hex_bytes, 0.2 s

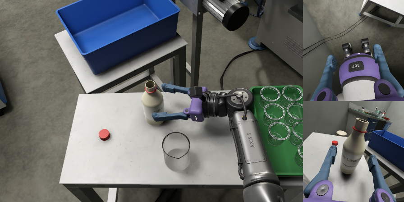R -30 655 447, -94 21 26, 27 1 96, 86. L -368 387 24, 0 100 0, 87 0 50, 100. Camera 747, -8 82 57, 100 9 0

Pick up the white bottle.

7E67F793580180080023D8017FE8008008007FF000
